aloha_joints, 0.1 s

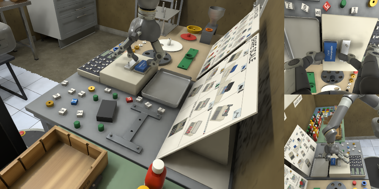R joints -21 48 32 82 -45 68 -144, 532 420 91, -2 0 -100, -100 -7 2, 37, tips 0 -32 158, 30 114 166, 0 29 160, -30 114 166. Torso joints 769. Camera 847 -178 470, -35 69 -63, 86 50 7
[-0.364, 0.834, 0.553, 1.440, -0.789, 1.193, -2.519, 0.24, 0.000, -0.032, 0.158, 0.030, 0.114, 0.166, 0.000, 0.029, 0.160, -0.030, 0.114, 0.166, 0.769]

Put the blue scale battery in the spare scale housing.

[-0.357, 0.823, 0.566, 1.464, -0.771, 1.205, -2.520, 0.24, 0.000, -0.032, 0.158, 0.030, 0.119, 0.162, 0.000, 0.028, 0.160, -0.030, 0.119, 0.162, 0.769]
